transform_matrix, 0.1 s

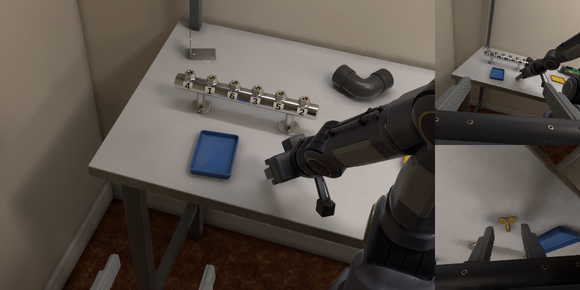R 286 -357 28, 39 -42 -82, 74 67 0, 40. L 360 47 255, 9 -98 -18, -99 -12 13, 110. Camera 185 394 894, 20 -65 -73, -95 -31 2
right matrix: -0.550 0.740 0.386 0.286 0.608 0.672 -0.423 -0.357 -0.572 0.002 -0.820 0.028; gripper: 0.040
left matrix: 0.146 -0.985 0.092 0.360 -0.167 -0.116 -0.979 0.047 0.975 0.127 -0.181 0.255; gripper: 0.110

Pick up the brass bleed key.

right matrix: -0.550 0.740 0.386 0.288 0.608 0.672 -0.423 -0.357 -0.572 0.002 -0.820 0.023
left matrix: 0.145 -0.985 0.092 0.360 -0.167 -0.116 -0.979 0.047 0.975 0.127 -0.182 0.255
